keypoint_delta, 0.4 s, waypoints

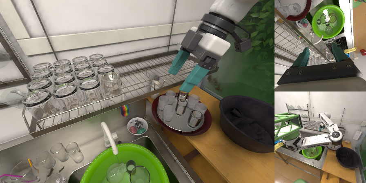R 120 176 287, -37 93 -2, 14 3 -99, 76. Base. Head -15 38. Camera 1015, 0 62 79, 100 0 0

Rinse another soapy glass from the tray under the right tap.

R532529497538514502576516511 B500500500
